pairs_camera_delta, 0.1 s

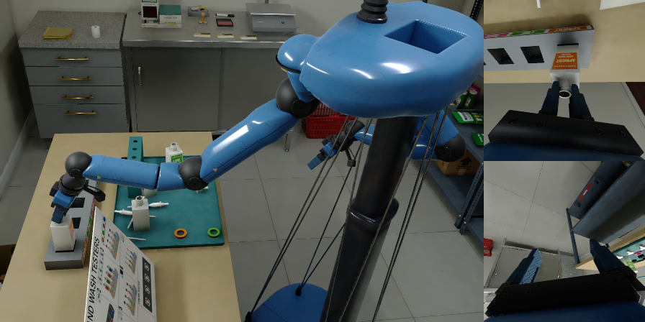R 302 -4 1818, -44 47 76, -67 40 -63, 94. L -553 165 1410, -47 69 56, -13 57 -81, 23. Base. Camera 1160, 7 -81 -58

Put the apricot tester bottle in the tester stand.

R: position x=+0 y=+0 z=+0 | L: position x=-1 y=+4 z=+3 grip=-22 | base forward=+0 left=+0 turn_left=+0.0
